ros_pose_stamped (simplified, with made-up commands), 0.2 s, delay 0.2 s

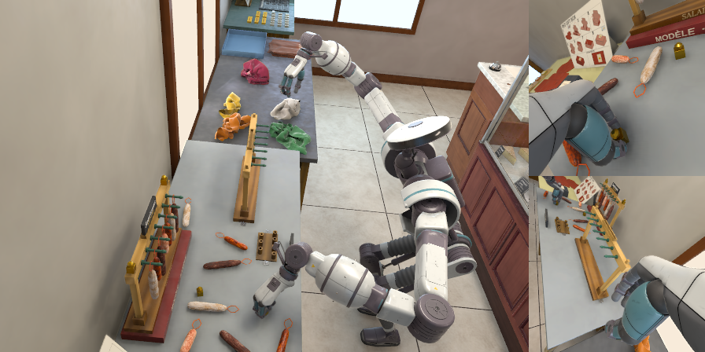R 657 -454 345, 0 0 -100, 70 72 0, 37, tips 22 29 153, 30 87 155, 6 86 154. L 705 584 24, 1 0 -100, -65 -76 0, 7, tips 21 -36 153, 24 -74 155, 9 -55 92. Base. Camera 758 1468 1332, 0 -78 -62, -100 -6 8
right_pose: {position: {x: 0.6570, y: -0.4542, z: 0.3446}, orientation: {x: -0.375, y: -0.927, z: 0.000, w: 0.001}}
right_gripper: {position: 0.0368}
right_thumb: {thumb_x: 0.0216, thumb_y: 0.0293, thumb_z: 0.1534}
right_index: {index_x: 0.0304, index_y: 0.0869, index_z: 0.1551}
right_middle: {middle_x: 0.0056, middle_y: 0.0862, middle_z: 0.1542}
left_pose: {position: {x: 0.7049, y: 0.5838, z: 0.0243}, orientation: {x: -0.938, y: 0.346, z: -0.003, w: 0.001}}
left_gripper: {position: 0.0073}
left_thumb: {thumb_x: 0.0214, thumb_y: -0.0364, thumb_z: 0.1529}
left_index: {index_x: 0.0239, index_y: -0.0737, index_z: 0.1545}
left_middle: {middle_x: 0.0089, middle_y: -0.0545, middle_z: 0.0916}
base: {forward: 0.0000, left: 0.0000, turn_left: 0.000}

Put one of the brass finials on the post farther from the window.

right_thumb: {thumb_x: 0.0218, thumb_y: 0.0294, thumb_z: 0.1534}
right_index: {index_x: 0.0303, index_y: 0.0869, index_z: 0.1551}
right_middle: {middle_x: 0.0057, middle_y: 0.0862, middle_z: 0.1542}
left_pose: {position: {x: 0.7056, y: 0.5787, z: 0.0561}, orientation: {x: -0.937, y: 0.350, z: -0.002, w: 0.001}}
left_gripper: {position: 0.0000}
left_thumb: {thumb_x: 0.0244, thumb_y: -0.0594, thumb_z: 0.1459}
left_index: {index_x: 0.0279, index_y: -0.0527, index_z: 0.1465}
left_middle: {middle_x: 0.0089, middle_y: -0.0545, middle_z: 0.0858}
base: {forward: -0.0001, left: 0.0000, turn_left: 0.000}
